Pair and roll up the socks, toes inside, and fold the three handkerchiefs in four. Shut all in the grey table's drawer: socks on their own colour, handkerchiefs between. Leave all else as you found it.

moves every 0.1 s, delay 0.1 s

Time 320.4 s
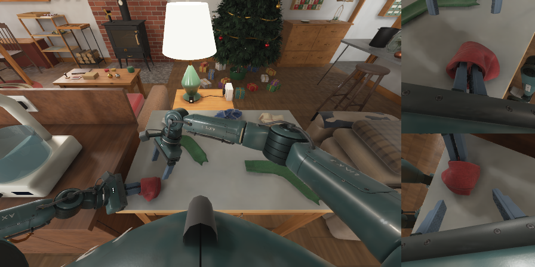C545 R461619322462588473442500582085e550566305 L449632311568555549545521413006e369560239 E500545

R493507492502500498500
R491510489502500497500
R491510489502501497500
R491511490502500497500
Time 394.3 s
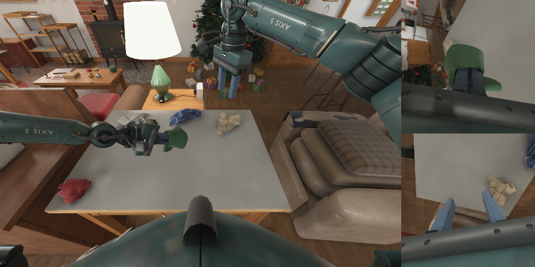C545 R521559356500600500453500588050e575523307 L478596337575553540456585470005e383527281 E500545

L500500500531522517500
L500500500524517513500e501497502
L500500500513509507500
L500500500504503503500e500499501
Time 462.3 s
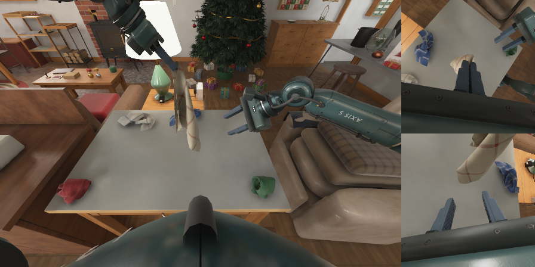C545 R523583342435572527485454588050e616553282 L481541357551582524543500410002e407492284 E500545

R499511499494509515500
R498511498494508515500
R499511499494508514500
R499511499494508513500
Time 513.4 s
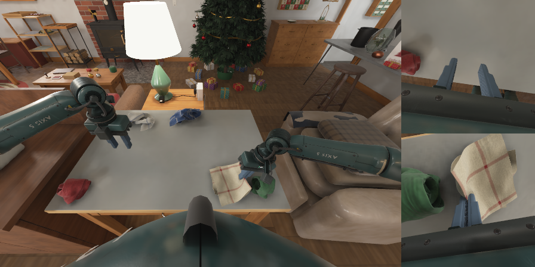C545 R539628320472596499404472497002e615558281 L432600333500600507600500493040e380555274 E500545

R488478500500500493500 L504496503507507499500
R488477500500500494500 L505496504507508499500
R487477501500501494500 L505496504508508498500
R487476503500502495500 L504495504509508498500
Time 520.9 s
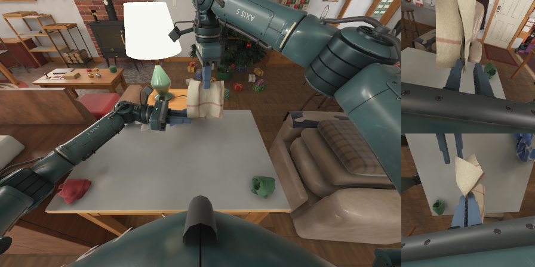C545 R504556358500600500482500598002e558521309 L492581350599514504504500400022e401580282 E500545

hold
L499500500500500500493
hold
L500500500500500500493
L500500500500500500494
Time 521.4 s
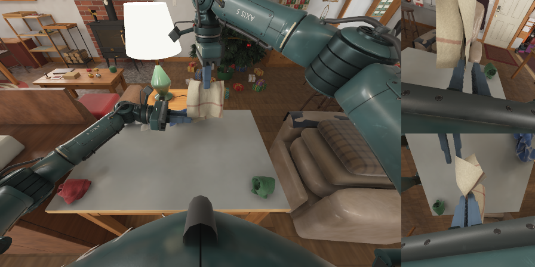C545 R504556358500600500482500598002e558521309 L492581350599514504504500400011e401580282 E500545

L500500500500500500496
L500500500500500500497
L500500500500500500497
hold
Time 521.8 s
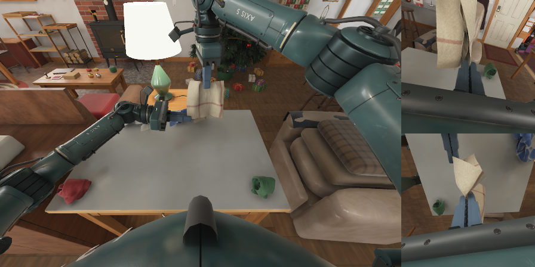C545 R504556358500600500482500598002e558521309 L492581350599514504504500400002e401580282 E500545

hold
hold
L500500500500500500504
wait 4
R501503500500500502500 L497493501500500504500
R503505500499500505500 L493484503500501508500
R505508500498500507500 L490477504500501511500
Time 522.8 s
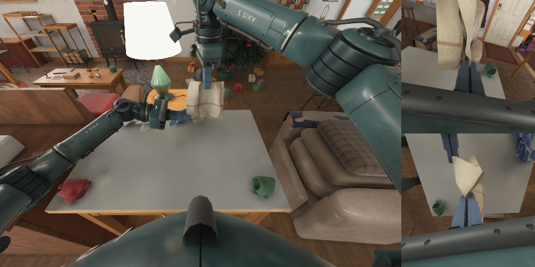C545 R505556358498600500482500598002e559521309 L491579350598518504504500400002e400578283 E500545

R505510500498500508500 L489474504500501512500
R506510500498500509500 L488472505500500513500
R506510499498501509500 L488471505499501514500
R506509499499501509500 L488471505499501513500
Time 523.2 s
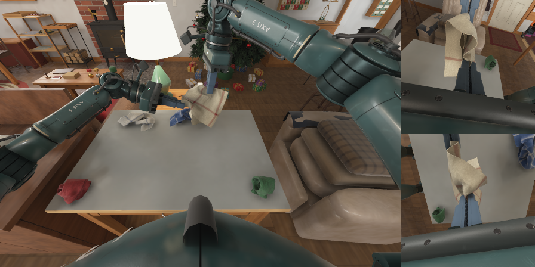C545 R508561358484599497483500598002e568527309 L486566353592539503503500400002e396563289 E500545

R505509500499500508500 L489474505500500512500
R504507500499500507500 L491479504500500510500
R503506500499500505500 L493485502500501508500
L496492501
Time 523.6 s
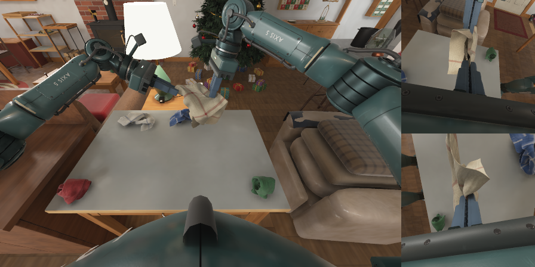C545 R509564358474597496483500599002e573531309 L482558354586551502502500400002e396554292 E500545

L499497501500500501500
R500500500500500500500
hold
hold
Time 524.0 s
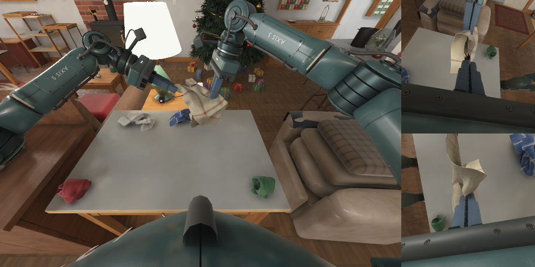C545 R509564358473596495483500599002e575532309 L482557354584554502502500400002e397552293 E500545

hold
hold
R500500500500500500533
hold
hold
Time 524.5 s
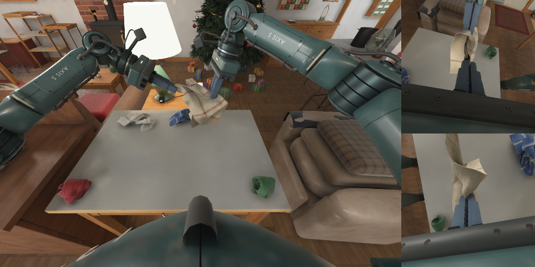C545 R509564358473596495483500599007e575532308 L482557354585553502502500400002e397552293 E500545

R500500500
hold
hold
hold
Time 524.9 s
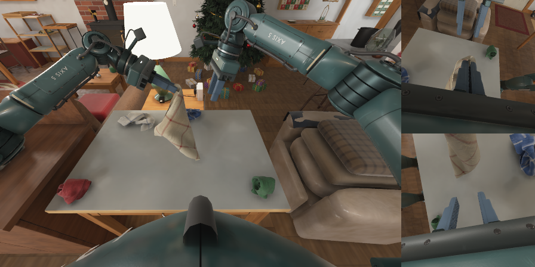C545 R509564358473596495483500599035e575532308 L481556354585553502502500400002e397552293 E500545

hold
hold
hold
hold
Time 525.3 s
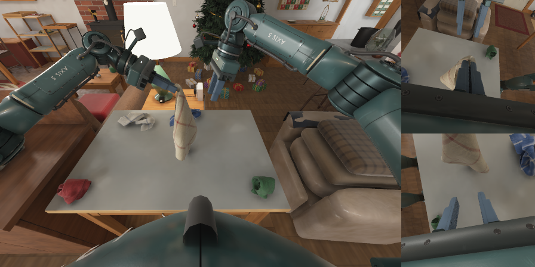C545 R509564358473596495483500599035e575532308 L481556354585553502502500400002e397552293 E500545

R508502500499500504500 L498497501500500503500
R516504500498500508500 L495493502500500506500
R523506500498500512500 L494491502500500508500
R525507500498500514500 L493490503499500509500
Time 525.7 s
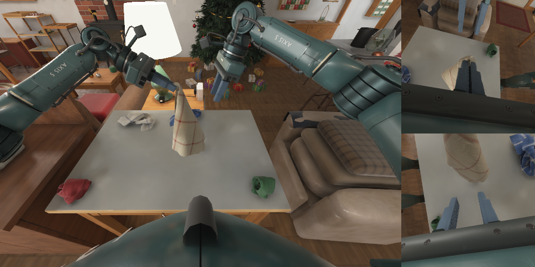C545 R513565358467594494483500598035e579534307 L480555355582557502502500400002e397550294 E500545

R526508500497500515500 L491488504499501510500
R524508500497500515500 L491488504500501512500
R518509499497500515500 L491488504500500512500
R512510499497500515500 L491487504500500512500
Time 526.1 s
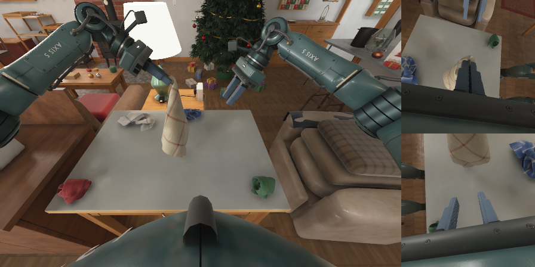C545 R524568358448585491483500598035e592543302 L477550356573569501501500400002e400542297 E500545

R505512499498500514500 L491488504500501512500
R500514498498501514500 L491488504500501511500
R497517496497501514500 L492489503500500510500
R495521494497502515500 L493490503500500509500
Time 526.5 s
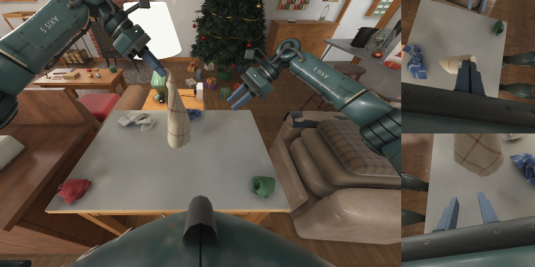C545 R527573357430571488483500599035e597551298 L473545358560580500501500400002e405533300 E500545

R494523493498503515500 L495493502500500507500
R494524492498503514500 L496494502500500505500
R493524492498502514500 L497497501500500503500
R494524492498502513500
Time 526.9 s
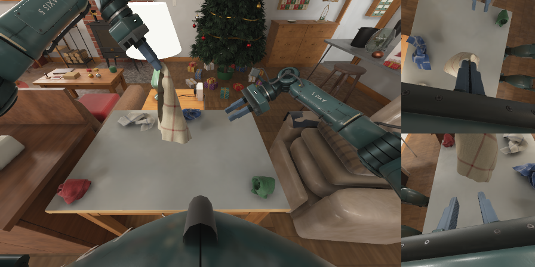C545 R524584354415551489487500599035e601566291 L470541359550587500501500400002e408527301 E500545

R494523492499503512500
R494519493499503510500
R495515494499502508500
R496512496499501507500
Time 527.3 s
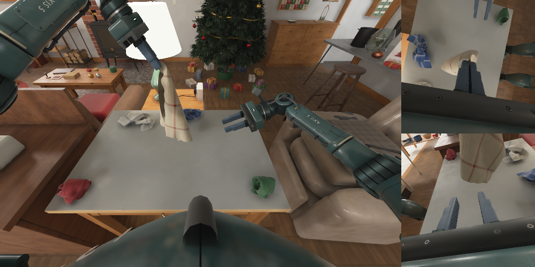C545 R522592352408537491490500600035e601573287 L470541359550587500501500400002e408527301 E500545

R498507498
hold
hold
hold
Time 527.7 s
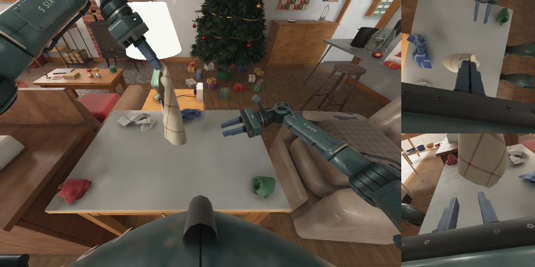C545 R521596350405531492491500600035e600576285 L470541359550587500501500400002e408527301 E500545

hold
hold
hold
hold
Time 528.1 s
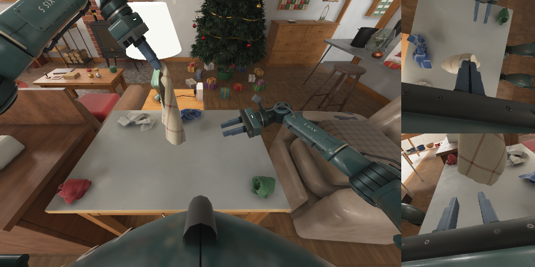C545 R521596350405531492491500600035e600576285 L470541359550587500501500400002e408527301 E500545

hold
hold
hold
hold
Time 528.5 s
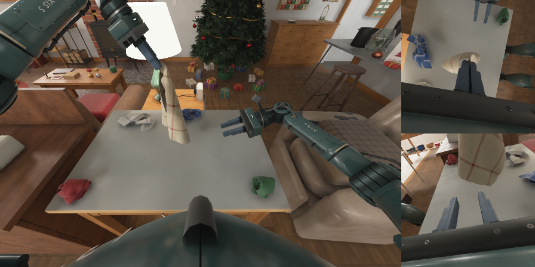C545 R521596350405531492491500600035e600576285 L470541359550587500501500400002e408527301 E500545

hold
hold
hold
hold
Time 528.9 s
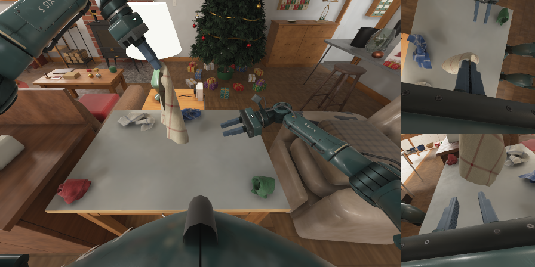C545 R521596350405531492491500600035e600576285 L470541359550587500501500400002e408527301 E500545

hold
hold
hold
hold
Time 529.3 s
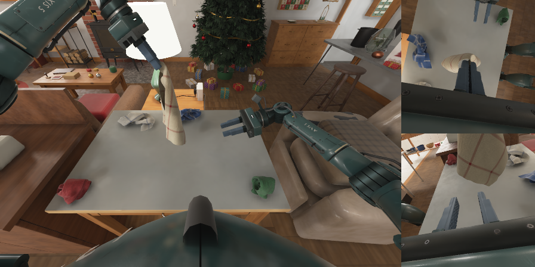C545 R521596350405531492491500600035e600576285 L470541359550587500501500400002e408527301 E500545

hold
hold
hold
hold
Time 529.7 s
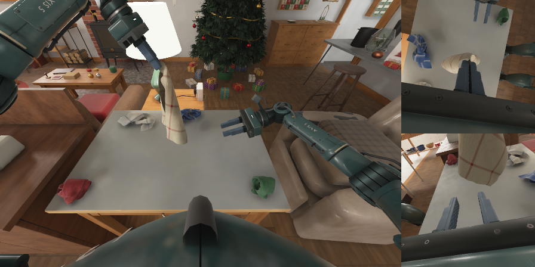C545 R521596350405531492491500600035e600576285 L470541359550587500501500400002e408527301 E500545

hold
hold
hold
hold
